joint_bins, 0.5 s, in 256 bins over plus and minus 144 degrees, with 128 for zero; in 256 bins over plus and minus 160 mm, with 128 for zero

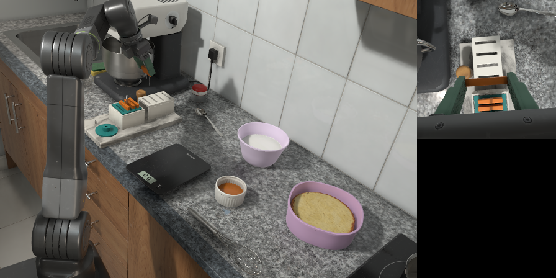R joints -59 27 58 -20 78 51, 474 424 206, 43 6 -90, 15 -99 0, 55. Torso joints 335. Base. Camera -104 -773 808, 50 68 -55, 84 -53 11

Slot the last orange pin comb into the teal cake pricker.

120 121 140 126 127 137 114 128 128 128 128
